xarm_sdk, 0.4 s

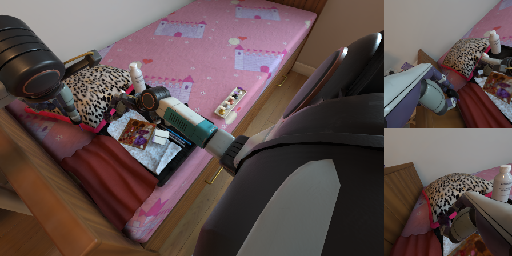R 619 -218 101, 34 70 -63, 90 -43 0, 4, tips 15 31 121, 16 67 123, 7 33 70, -8 29 64, -17 31 56. L 515 -110 291, 0 1 -100, -100 7 0, 15, tips 15 -29 122, 23 -60 122, 6 -59 122, -8 -29 64, -17 -31 56. Camera 117 -59 615, 36 -47 -81, -79 -61 0
right.set_servo_cartesian([619.1, -217.6, 101.5, 179.6, -51.3, 64.9])
right.set_gripper_position(39)
right.move_thumb(15.0, 30.7, 121.5)
right.move_index(16.2, 67.3, 122.9)
right.move_middle(6.8, 32.7, 70.3)
right.move_ring(-7.6, 29.1, 63.9)
right.move_little(-17.1, 31.3, 56.2)
left.set_servo_cartesian([514.8, -110.4, 290.5, -180.0, 0.3, -93.8])
left.set_gripper_position(137)
left.move_thumb(14.6, -29.5, 122.1)
left.move_index(23.3, -60.4, 122.5)
left.move_middle(6.0, -58.6, 121.7)
left.move_ring(-8.3, -28.9, 64.3)
left.move_little(-17.4, -31.0, 56.5)

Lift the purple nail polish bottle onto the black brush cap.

right.set_servo_cartesian([562.9, -180.4, 153.0, 180.3, -51.3, 63.4])
right.set_gripper_position(0)
right.move_thumb(17.9, 51.9, 113.4)
right.move_index(18.5, 45.4, 116.8)
right.move_ring(-7.7, 29.3, 63.1)
right.move_little(-16.8, 31.3, 56.5)
left.set_servo_cartesian([514.6, -110.3, 290.6, -180.0, 0.3, -93.8])
left.set_gripper_position(3)
left.move_thumb(15.6, -42.5, 118.1)
left.move_index(22.6, -56.3, 121.4)
left.move_middle(5.7, -52.0, 118.6)
left.move_ring(-8.7, -29.2, 63.1)
left.move_little(-16.0, -31.2, 56.7)
